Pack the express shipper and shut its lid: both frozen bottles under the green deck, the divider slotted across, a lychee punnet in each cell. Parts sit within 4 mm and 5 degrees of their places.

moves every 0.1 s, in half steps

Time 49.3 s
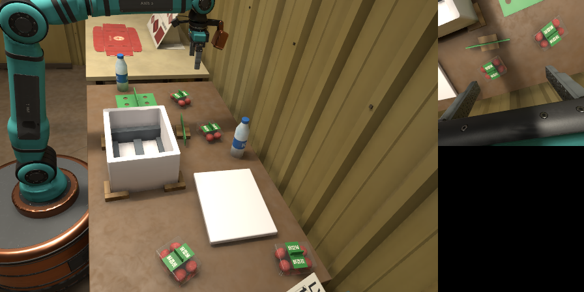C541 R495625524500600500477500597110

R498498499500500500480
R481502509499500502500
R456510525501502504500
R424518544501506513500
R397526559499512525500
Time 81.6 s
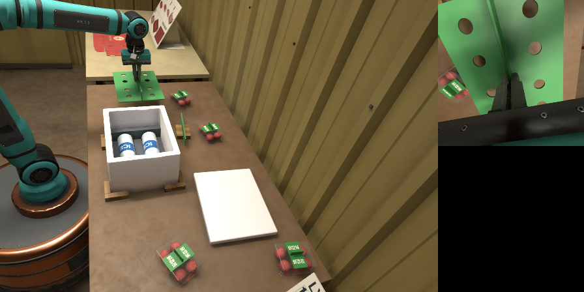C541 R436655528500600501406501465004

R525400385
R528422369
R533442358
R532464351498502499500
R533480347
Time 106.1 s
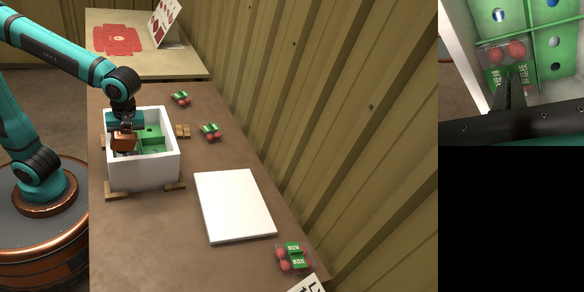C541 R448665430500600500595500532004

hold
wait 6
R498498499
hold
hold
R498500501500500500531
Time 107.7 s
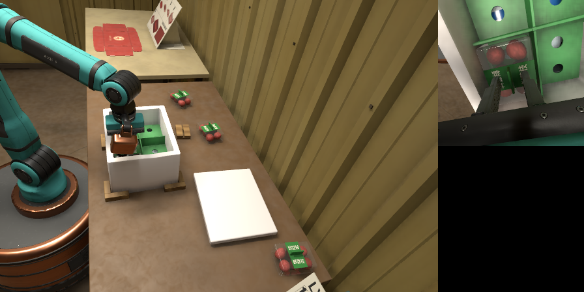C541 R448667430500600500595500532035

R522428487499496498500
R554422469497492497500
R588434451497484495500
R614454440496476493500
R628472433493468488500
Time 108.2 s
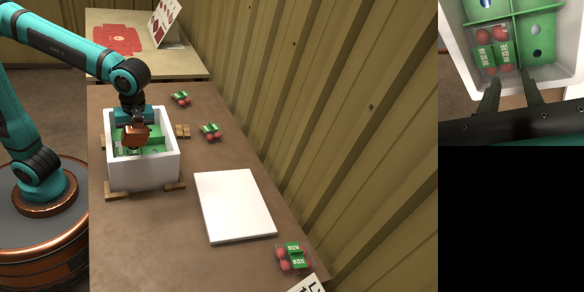C541 R459654424502600499592498538035

R633484431492462485500
R635492429490460483500
R635498429490458483500
R637504430490458483500
R637508430490456483500
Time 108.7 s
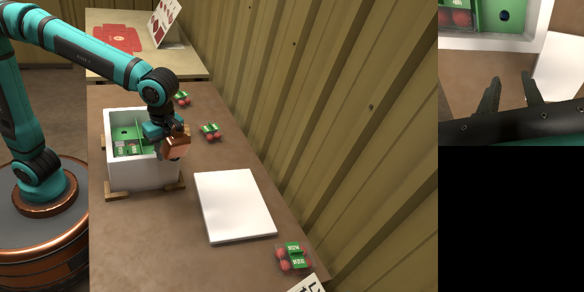C541 R485653410512599495579493561035

R637510430490456483500
R637512430490456483500
R637512432490456483500
R637514432490456483500
R637514432490456483500
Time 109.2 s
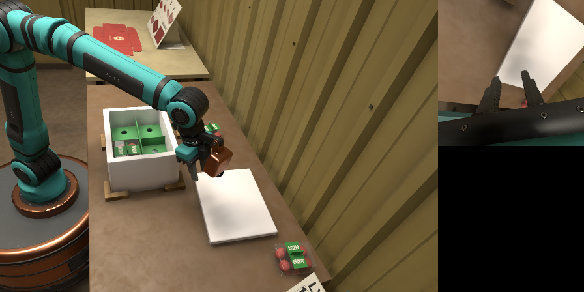C541 R512655397524597495556490582035

R637516432488456482500
R636516433491456481500
R636518433491456481500
R634518433491456481500
R634518433490456483500
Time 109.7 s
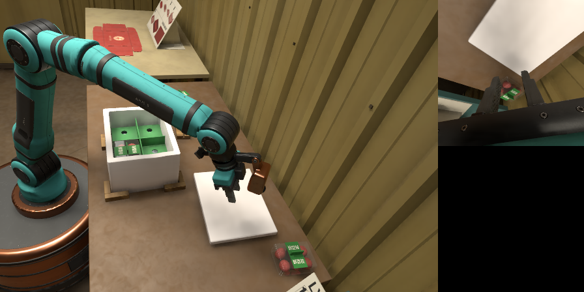C541 R539659383535594498529491595035

R634518433488456482500
R634520435490456483500
R636522435491458481500
R634524435490458483500
R631526436492462483500
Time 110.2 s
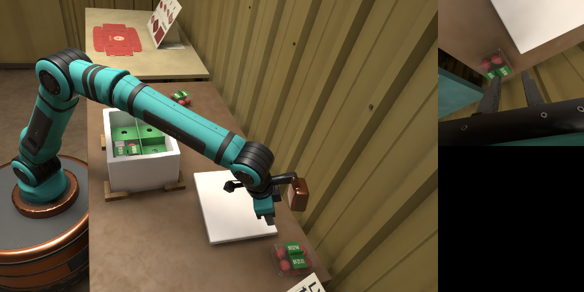C541 R562663371544590503502495600035

R627530437493468488500
R613534444494478490500
R591540454498486493500
R560534471
R533522484
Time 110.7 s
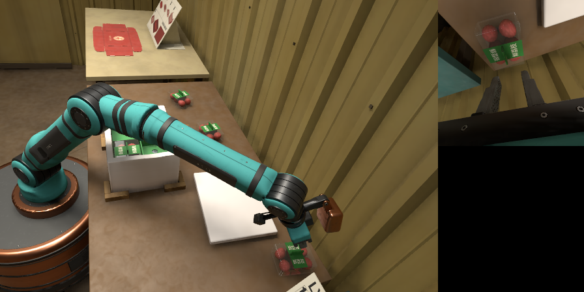C541 R586671359548587509483499599035

hold
R504500499499500498500
hold
hold
R498496501
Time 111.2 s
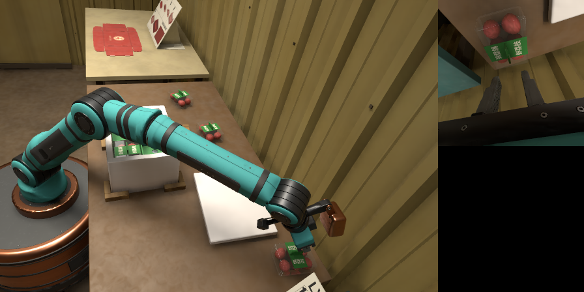C541 R588672358549587509483500599035

R498510501
R498534501
R498556501
R496566501
R496562501
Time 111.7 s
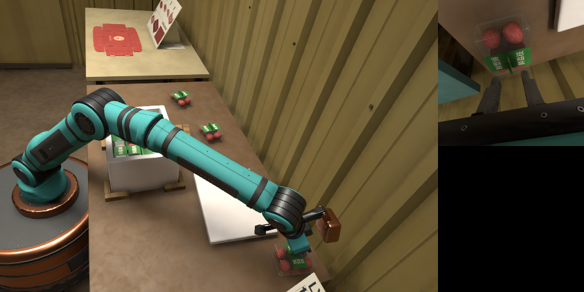C541 R588681358549586509483500599035

R496552501
R498536501
R498522501
hold
hold
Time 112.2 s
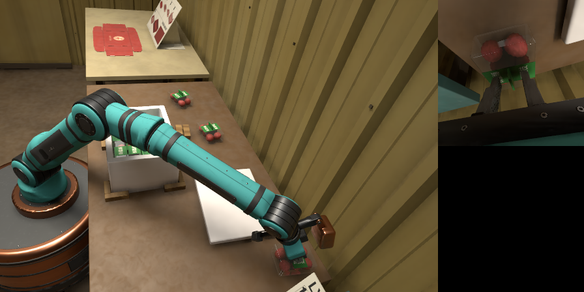C541 R588687358550586508483500599035

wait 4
R498494501
hold
hold
R498494501500500500466
hold
hold
hold
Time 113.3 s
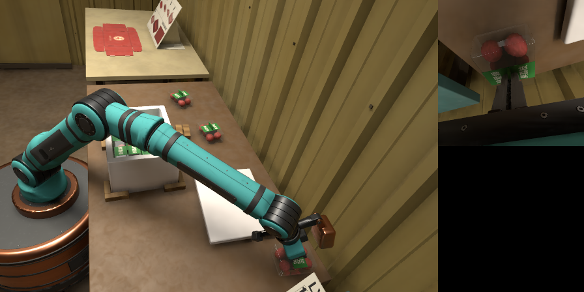C541 R588687358549587509483500599004

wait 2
R495480505
R487452509500498500500
R476430518500496500500
R462422525500492500500
R462436527500492500500
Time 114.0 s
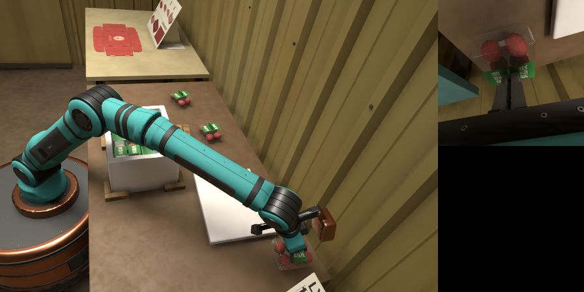C541 R585679360549587509481500598004

R472460519
R485478510500496500500
hold
hold
hold
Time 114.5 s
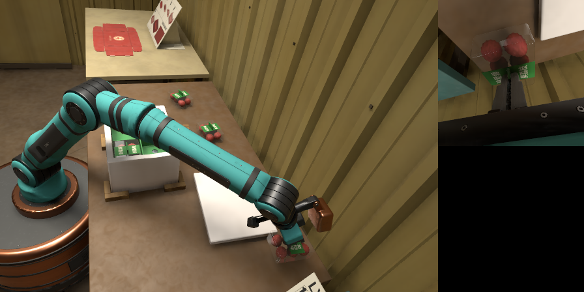C541 R582675363549587511478500598004

R474476518501490498500
R449458536501480498500
R423440556501468498500
R407432566500458500500
R400438572500452500500
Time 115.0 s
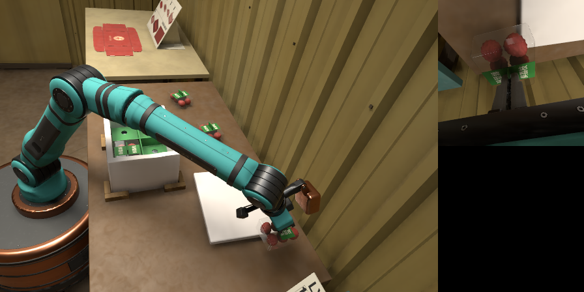C541 R573668369547586518465500594004

R395442573500448500500
R390444576500448500500
R390444576500448500500
R388446577499448502500
R388448577501446502500
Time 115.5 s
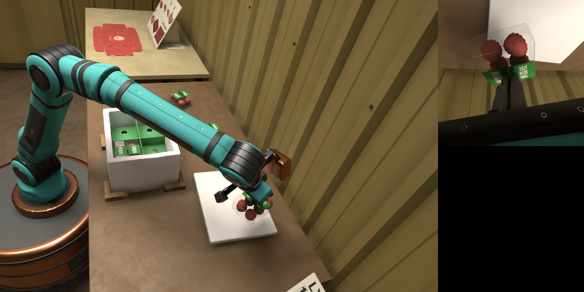C541 R550657385538586533433501574004

R386452577501446502500
R384452576502446501500
R384454576500448500500
R384454576500448500500
R384456576499448502500
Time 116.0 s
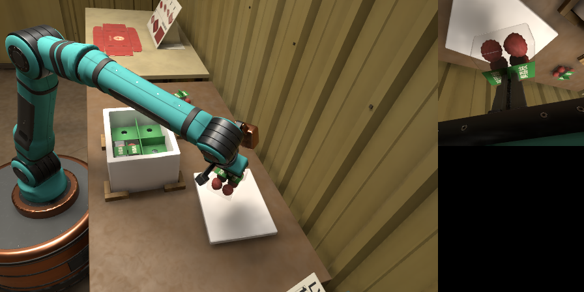C541 R529649400524586544411501546004

R384458576501446502500
R384458576501446502500
R382460576501446502500
R382462576500448500500
R380464575500448500500
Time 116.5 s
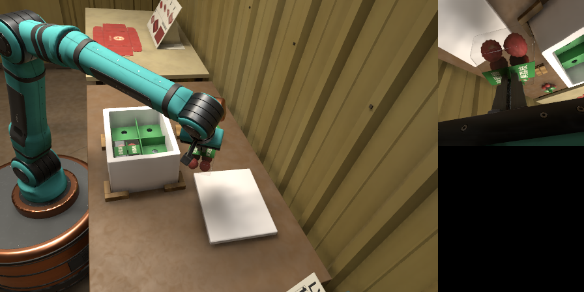C541 R507641415507586550401501513004

R380466575500448500500
R380470575499448502500
R378476576499448502500
R377482578499450502500
R378498576501458502500
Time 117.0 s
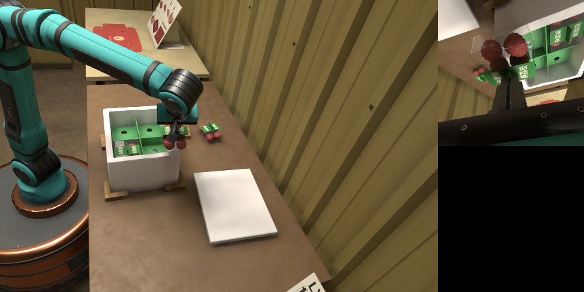C541 R484637430490587549402501479004

R387518573501468502500
R413546553501480502500
R445568533500488500500
R472586517
R488592507
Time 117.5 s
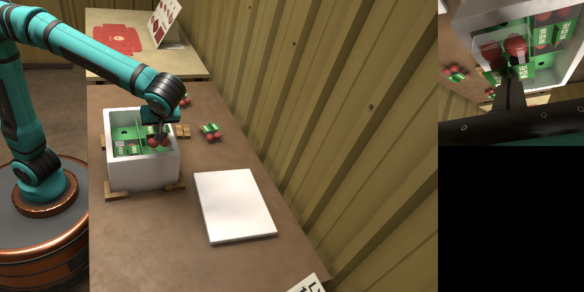C541 R471648438484586548405501467004

R493592502
R496588501
R498576501
R498560501
R498538501
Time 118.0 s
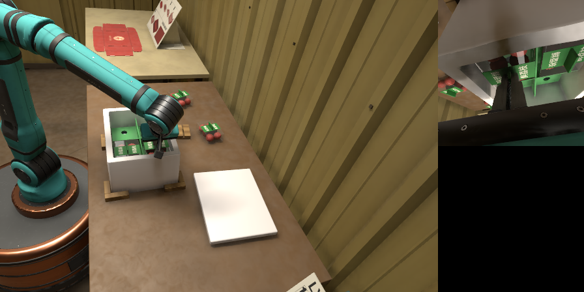C541 R471664438484586548406501467004

hold
hold
hold
hold
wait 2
R498498501500500500531
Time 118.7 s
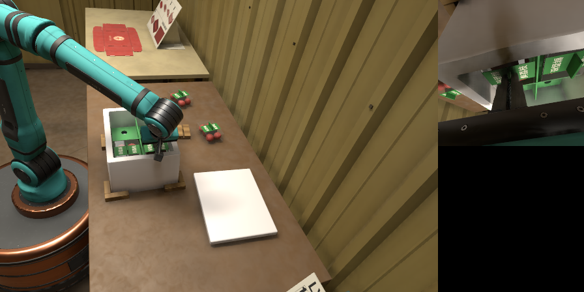C541 R471666438484586548406501467004

hold
hold
hold
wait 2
R499480502
R499448504
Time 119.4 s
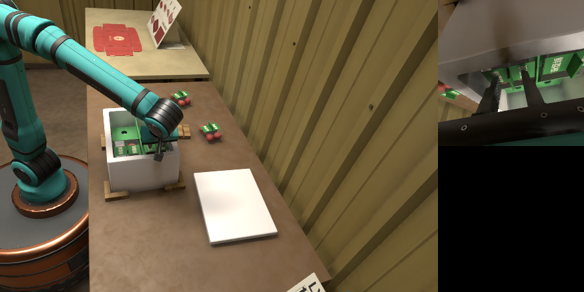C541 R471666438484586548406500467035

R511424520496500499500
R532416548491498495500
R556430577485494494500
R572456600480492490500
R581482613476490489500
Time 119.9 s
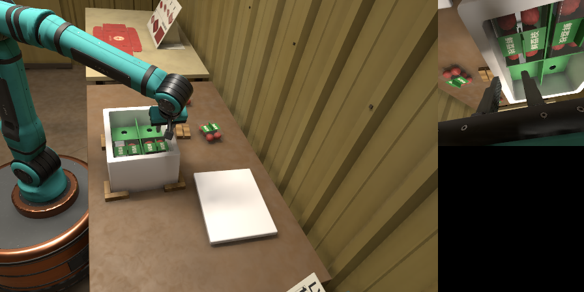C541 R478653447485590541406500465035

R584504618475490487500
R588516619475490487500
R588526619475490487500
R588530619475490485500
R588534619475490485500
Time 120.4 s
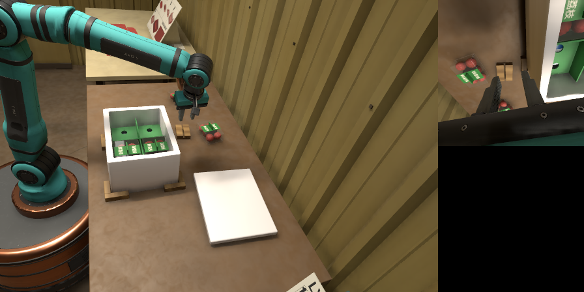C541 R495656470489597524409500459035

R586536619475490485500
R586540617475490487500
R585546614475490487500
R584550612476492487500
R573554599480492488500
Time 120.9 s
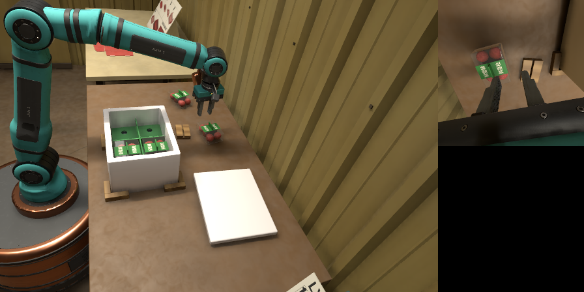C541 R511663490496600507412500453035

R555556579
R535546553
R519530528
R507514512499500498500
hold
